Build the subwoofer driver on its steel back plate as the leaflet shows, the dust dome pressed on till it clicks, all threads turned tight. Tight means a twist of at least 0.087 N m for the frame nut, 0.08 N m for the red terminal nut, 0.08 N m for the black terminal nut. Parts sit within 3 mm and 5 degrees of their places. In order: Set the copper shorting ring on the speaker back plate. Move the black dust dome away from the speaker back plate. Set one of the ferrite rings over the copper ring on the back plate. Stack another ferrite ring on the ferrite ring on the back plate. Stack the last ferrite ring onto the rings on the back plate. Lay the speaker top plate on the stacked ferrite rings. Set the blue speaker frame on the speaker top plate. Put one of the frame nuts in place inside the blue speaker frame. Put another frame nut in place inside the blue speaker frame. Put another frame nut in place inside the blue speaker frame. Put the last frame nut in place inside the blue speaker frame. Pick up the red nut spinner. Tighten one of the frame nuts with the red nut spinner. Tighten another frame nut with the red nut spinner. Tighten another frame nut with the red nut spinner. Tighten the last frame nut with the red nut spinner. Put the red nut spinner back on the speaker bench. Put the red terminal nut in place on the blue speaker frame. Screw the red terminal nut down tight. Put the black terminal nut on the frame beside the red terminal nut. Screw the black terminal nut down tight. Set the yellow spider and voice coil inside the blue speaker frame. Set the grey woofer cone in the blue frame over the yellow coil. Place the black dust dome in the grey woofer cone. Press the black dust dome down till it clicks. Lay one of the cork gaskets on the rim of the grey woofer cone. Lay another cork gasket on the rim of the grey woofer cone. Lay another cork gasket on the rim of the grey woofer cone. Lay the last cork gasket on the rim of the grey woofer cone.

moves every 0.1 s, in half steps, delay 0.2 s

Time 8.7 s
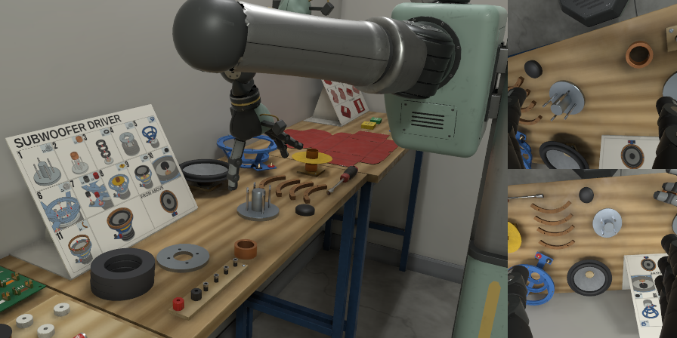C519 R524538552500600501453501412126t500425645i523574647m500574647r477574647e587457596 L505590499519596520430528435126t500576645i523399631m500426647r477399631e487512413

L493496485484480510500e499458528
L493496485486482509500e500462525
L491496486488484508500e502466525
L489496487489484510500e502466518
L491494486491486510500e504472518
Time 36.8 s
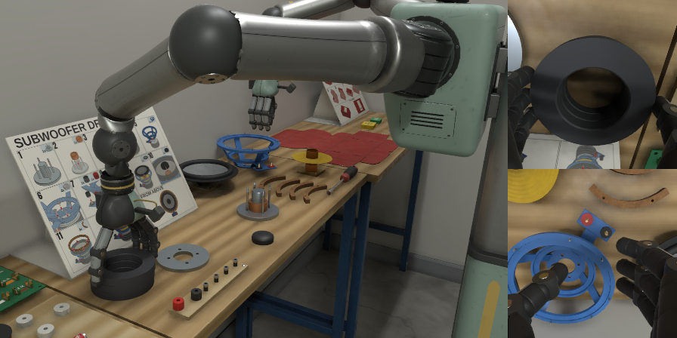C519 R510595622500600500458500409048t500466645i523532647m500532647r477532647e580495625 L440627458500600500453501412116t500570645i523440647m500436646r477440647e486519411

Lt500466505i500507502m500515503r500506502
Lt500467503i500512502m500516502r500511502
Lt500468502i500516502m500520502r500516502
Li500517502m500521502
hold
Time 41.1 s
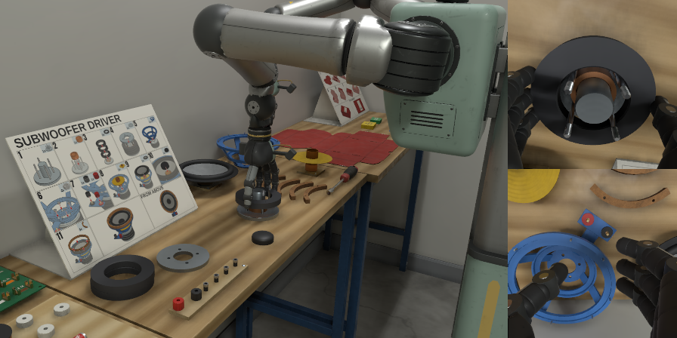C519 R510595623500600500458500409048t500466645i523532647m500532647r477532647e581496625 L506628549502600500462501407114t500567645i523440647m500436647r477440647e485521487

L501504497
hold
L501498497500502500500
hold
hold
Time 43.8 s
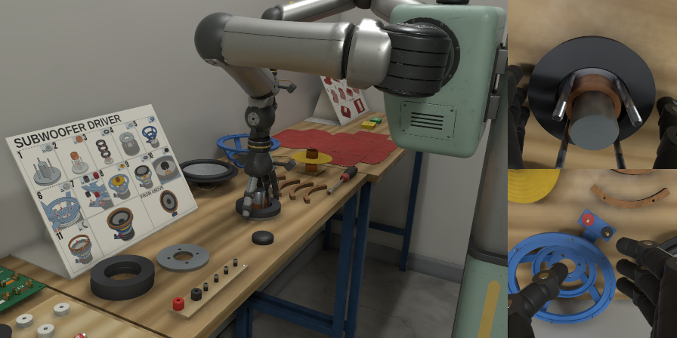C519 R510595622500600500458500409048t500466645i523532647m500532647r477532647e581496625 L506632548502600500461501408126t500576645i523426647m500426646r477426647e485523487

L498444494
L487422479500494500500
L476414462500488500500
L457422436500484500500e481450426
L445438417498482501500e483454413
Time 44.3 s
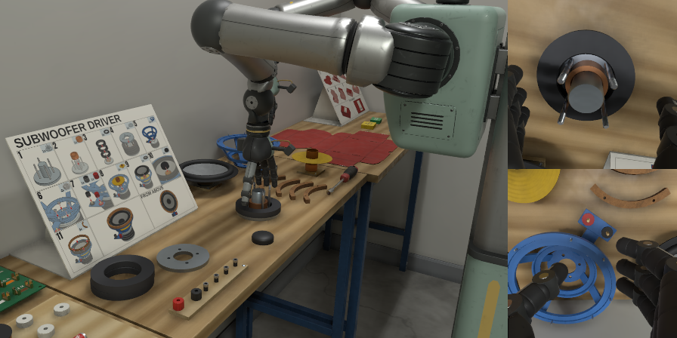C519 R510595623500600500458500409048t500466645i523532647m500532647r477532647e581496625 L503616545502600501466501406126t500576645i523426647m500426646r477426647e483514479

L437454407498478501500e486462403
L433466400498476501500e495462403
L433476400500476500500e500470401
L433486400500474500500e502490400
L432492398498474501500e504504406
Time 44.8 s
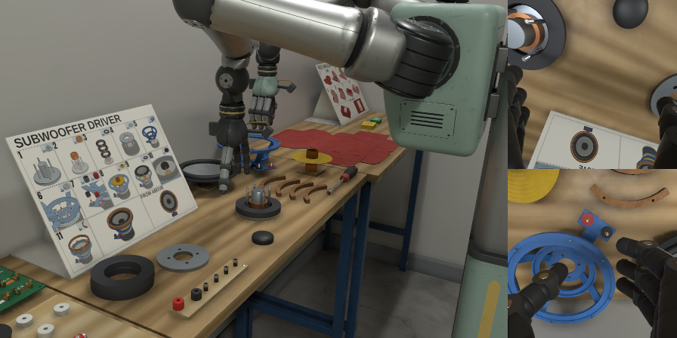C519 R510595622500600500458500409048t500466645i523532647m500532647r477532647e580495625 L485605520501600501486501401126t500576645i523426647m500426646r477426647e480503452

L432496398498474501500e509508413
L431502401498472501500e512510418
L431506401498472501500e515512425
L431510401499474503500
L433512402499476503500
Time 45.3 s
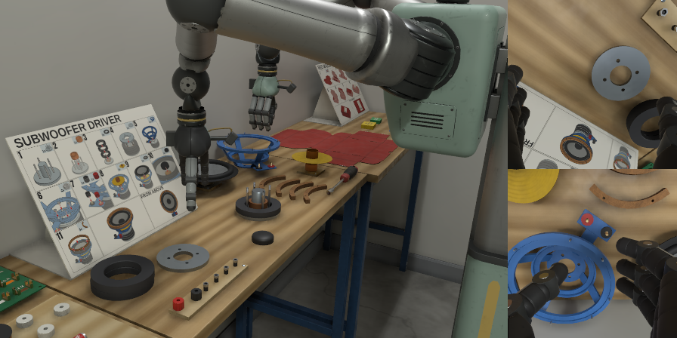C519 R510595622500600500458500409048t500466645i523532647m500532647r477532647e581496625 L465605492501600500512500401126t500576645i523426647m500426646r477426647e483505426

L433518402500478500500
L435524406500480500500
L438532409499482503500
L443536418499484503500
L462540443500490500500
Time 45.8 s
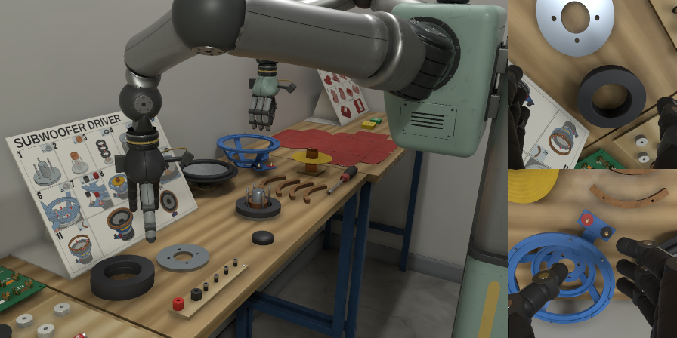C519 R510595622500600500458500409048t500466645i523532647m500532647r477532647e581495625 L446611466501600500532500405126t500576645i523426647m500426646r477426647e488512411

L482540470501494502500
L494524489499498503500
hold
hold
hold
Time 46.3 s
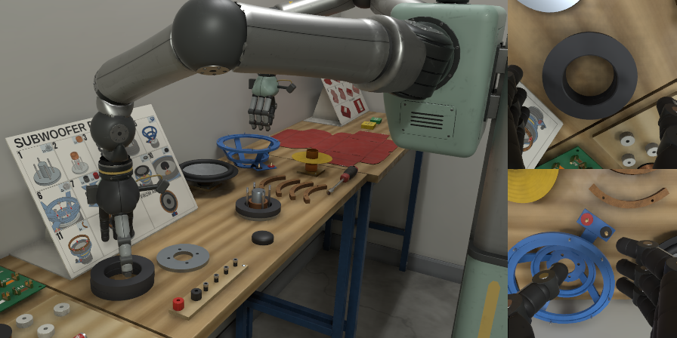C519 R510595622500600500458500409048t500466645i523532647m500532647r477532647e580495625 L439619457500600500538500407126t500576645i523426647m500426646r477426647e488516410

hold
hold
L503498503
hold
L503496503
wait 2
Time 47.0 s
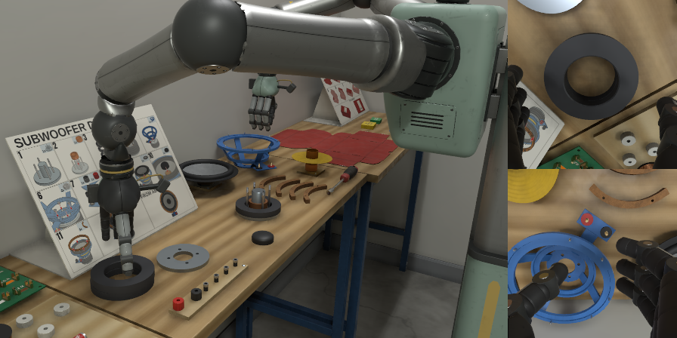C519 R510595622500600500458500409048t500466645i523532647m500532647r477532647e580495625 L440619457500600500538500407126t500576645i523426647m500426646r477426647e488516410

hold
L502524499
L500550500
L502554499e490536514
L502540499e493530511
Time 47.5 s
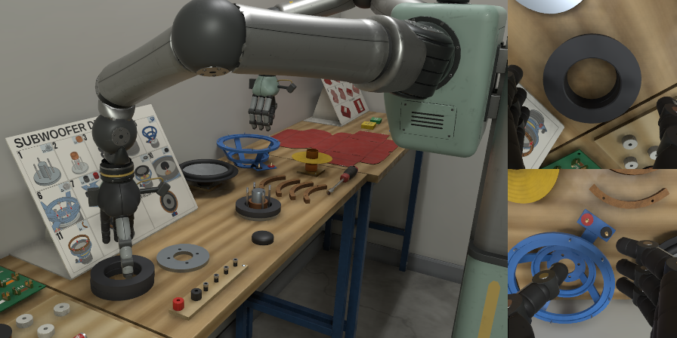C519 R510595622500600500458500409048t500466645i523532647m500532647r477532647e580495625 L440625457500600500537500407126t500576645i523426647m500426646r477426647e487518411

L504522499e496514506
Le496502508
hold
hold
Lt500498500i500502500m500502500r500502500
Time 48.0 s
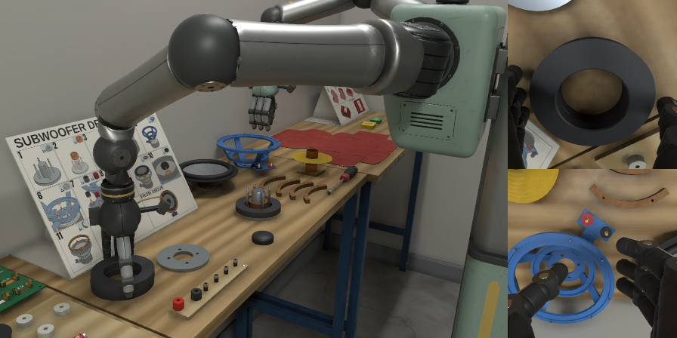C519 R510595622500600500458500409048t500466645i523532647m500532647r477532647e581495625 L440630457500600500537500407126t500576645i523426647m500426646r477426647e486522412

Lt500494500i500505500m500506500r500505500
Lt500491500i500508500m500509500r500508500
Lt500490500i500510500m500510500r500510500
Lt500490500i500510500m500510500r500510500
Lt500502500i500511499m500499500r500510499
Lt500504501i500511500r500498500
Lt500490503i500501501m500507502r500503501
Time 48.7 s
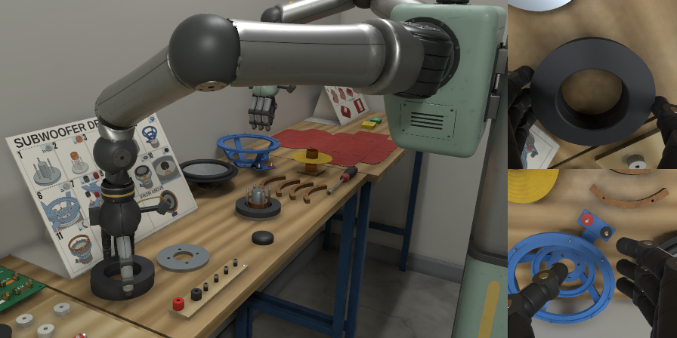C519 R510595622500600500458500409048t500466645i523532647m500532647r477532647e581496625 L439630457500600500537500407115t500568644i523439647m500435646r477438647e486522412

Lt500474504i500503502m500514502r500508502
Lt500464503i500508502m500519502r500515502
Lt500469503i500512502m500517502
Lt500469502i500515501m500520502r500517501
Lm500521502
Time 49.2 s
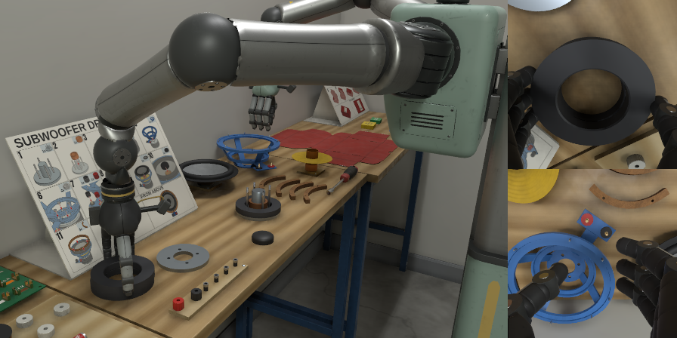C519 R510595622500600500458500409048t500466645i523532647m500532647r477532647e581496625 L440630457500600500537500407113t500566646i523440647m500435646r477439647e486522412

hold
hold
L508472504
L513446514500504500500
L531432542500510500500
L552432567500514500500
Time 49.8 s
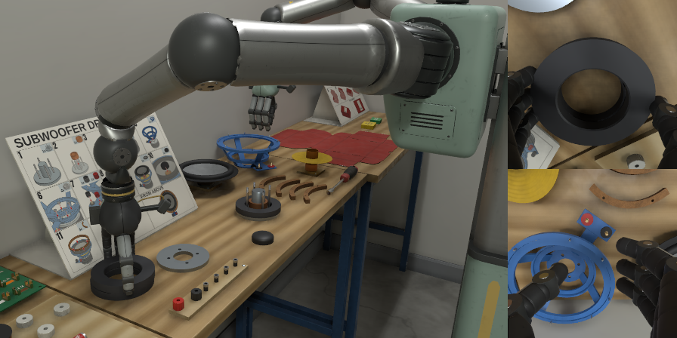C519 R509595622500600500458500409048t500466645i523532647m500532647r477532647e581496625 L440627458500600500537500407113t500567645i523441647m500436647r477440647e487520411

L562440585501518502500e490472527
L565454588500520500500e484474541
L569464591500522500500e481478551
L568468589500524500500e481484555
L569472591502526499500e481480568
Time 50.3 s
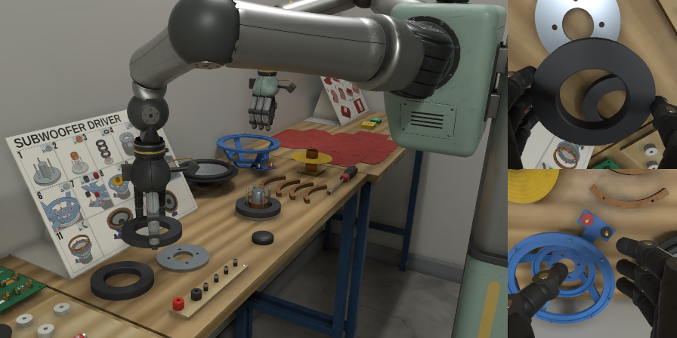C519 R510595622500600500458500409048t500466645i523532647m500532647r477532647e581495625 L455613478500600500522500402113t500567645i523441647m500436647r477440647e484513418

L569476591502526499500
L569478593500526500500
L572480594500528500500e488470595
L570484595502528499500e495462599
L569486593502526499500e499476597
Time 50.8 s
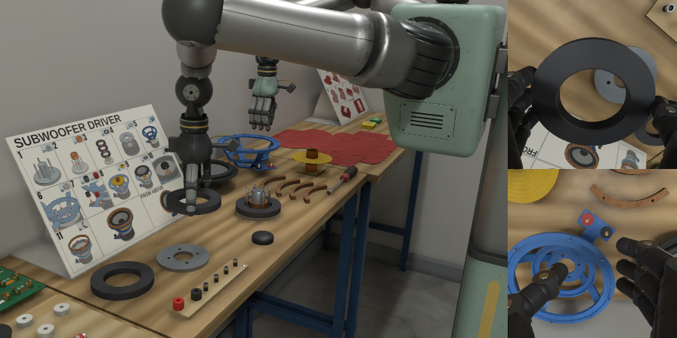C519 R510595622500600500458500409048t500466645i523532647m500532647r477532647e581495625 L474607504500600500497500400113t500567645i523441647m500436647r477440647e480507438

L571490592500524500500e500494599
L569492593500524500500e505498604
L569496591502522499500e514500603
L569502591502520499500e519504599
L561510581502516499500e521514592
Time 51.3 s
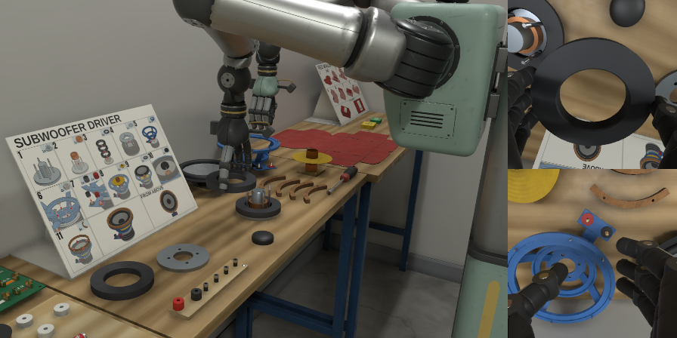C519 R510595622500600500458500409048t500466645i523532647m500532647r477532647e580495625 L493605530500600500473501404113t500567645i523441647m500436647r477440647e481504466

L553518569502512499500e521520580
L530526538501506502500e513524551
L513530514503504501500t500470502e507522527
L504518499e500514506
L501502496e501504504
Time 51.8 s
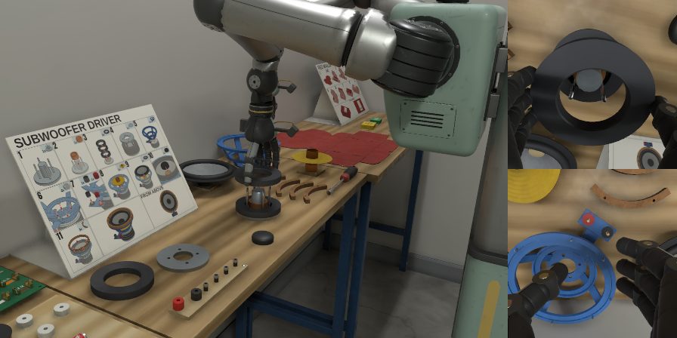C519 R510595623500600500458500409048t500466645i523532647m500532647r477532647e581495625 L506611548500600501462501408113t500567645i523440647m500436647r477440647e486508484

hold
hold
hold
hold
L499496496
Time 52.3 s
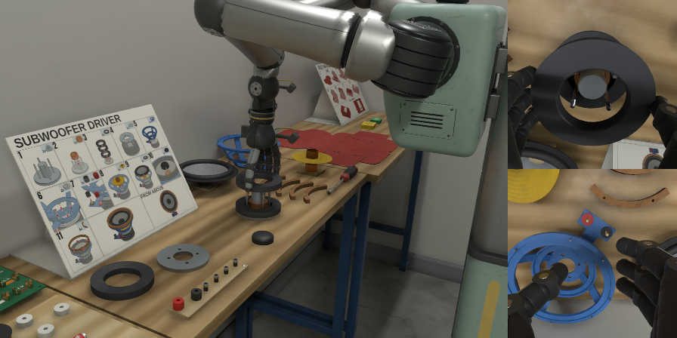C519 R510595622500600500458500409048t500466645i523532647m500532647r477532647e581495625 L506613548500600502461502408113t500567645i523441647m500436647r477440647e486509484

L498496494
hold
L501494496
hold
hold
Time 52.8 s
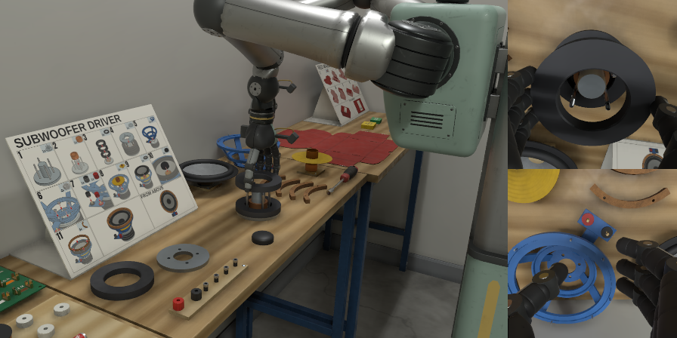C519 R510595622500600500458500409048t500466645i523532647m500532647r477532647e581495625 L506613548500600502461502408113t500567645i523441647m500436647r477440647e485509483

L504512499497500499500
L504530501496502499500
L503546501
L503550501
L502544499500500500500
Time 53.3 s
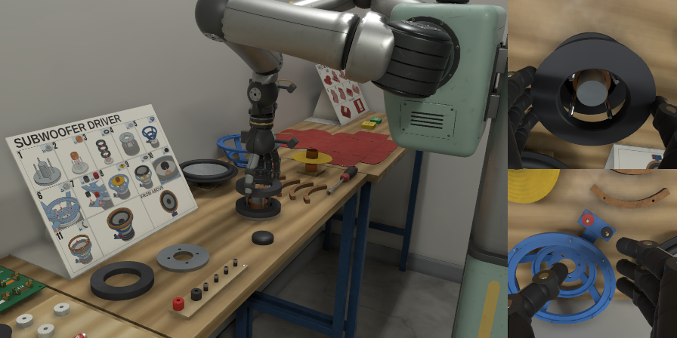C519 R510595623500600500458500409048t500466645i523532647m500532647r477532647e581495625 L506620548501600500461500408113t500567645i523441647m500436647r477440647e486513487

L501528497
L501512497
hold
hold
hold
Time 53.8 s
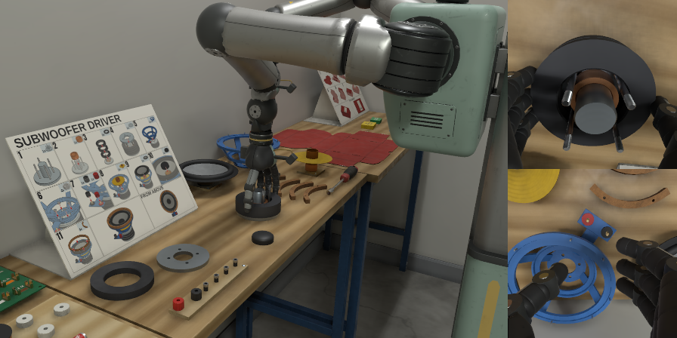C519 R510595622500600500458500409048t500466645i523532647m500532647r477532647e581495625 L506628549501600500461500408113t500567645i523441647m500436646r477440647e486519488

L501500497t500478503i500510501m500515502r500512501
Lt500493502i500503501m500505501r500504501
Lt500501500i500499500m500499500r500499500
hold
Li500499500m500499500r500499500
Lt500500501i500499500m500499500r500499500
Lt500502500i500497500m500497500r500497500
Lt500505500i500492500m500494500r500492500
Lt500506500i500490500m500494501r500490500
Li500493500m500495500r500494500
Lt500502500i500495500r500496500
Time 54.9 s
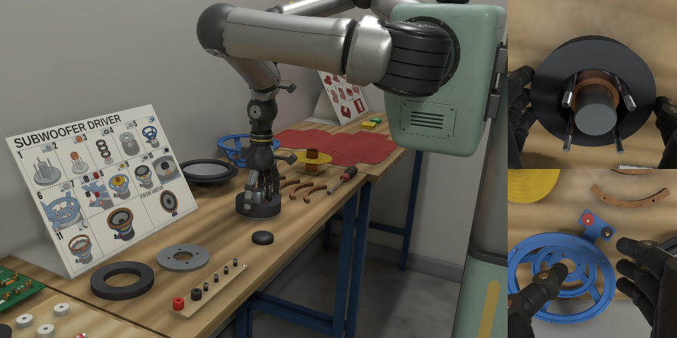C519 R510595622500600500458500409048t500466645i523532647m500532647r477532647e581495625 L506628549501600499461500408126t500573645i523433647m500430646r477432647e486519488

Lm500499500r500498500
hold
hold
L501474496
L497448492500498500500e497462486
L482434472500496500500
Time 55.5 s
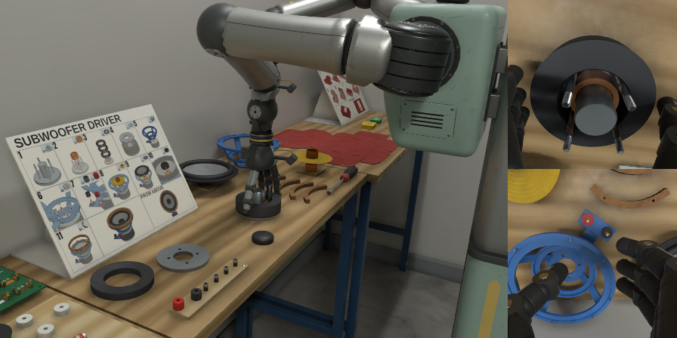C519 R510595623500600500458500409048t500466645i523532647m500532647r477532647e581495625 L506626549501600499461500408126t500576645i523426647m500426646r477426646e486517488

L465434446500492500500
L449444424500488500500
L438458409500484500500
L434474404500482500500e483482400
L433482400500482500500e490488402
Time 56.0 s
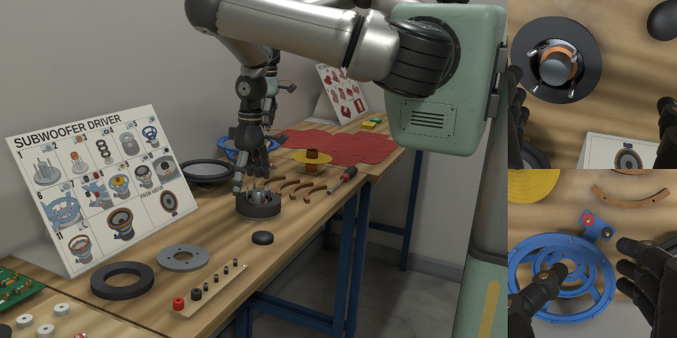C519 R510595622500600500458500409048t500466645i523532647m500532647r477532647e580495625 L495610534501600500469500405126t500576645i523426647m500426646r477426646e481507468

L433488402500480500500e496494400
L433494402500480500500e501500403
L434498404498480501500e505504414
L431500401498478501500e509508415
L433504400500478500500e513512420
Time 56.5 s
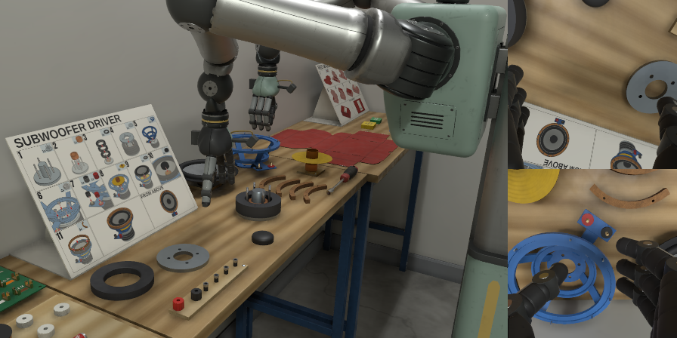C519 R510595622500600500458500409048t500466645i523532647m500532647r477532647e581495625 L476608507501600500488500401126t500576645i523426647m500426646r477426646e480505440

L433508402500478500500e515514425
L432510405501480502500e516514440
L432512405499480503500
L435516406498482501500
L435522408500484500500
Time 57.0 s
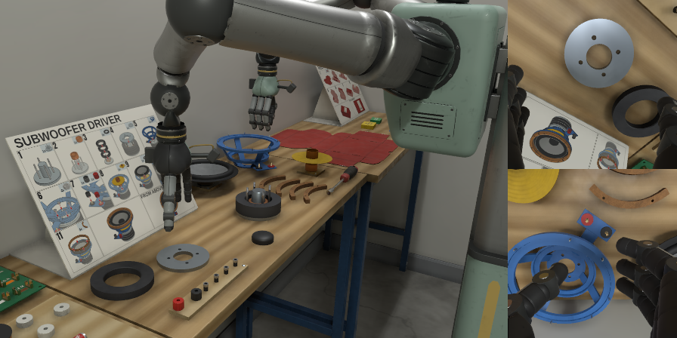C519 R510595622500600500458500409048t500466645i523532647m500532647r477532647e580495625 L456611480500600500508500400126t500576645i523426647m500426646r477426646e485509419

L438528409500486500500
L447532423501488502500
L464538449499492503500
L482538470
L495522491500498500500
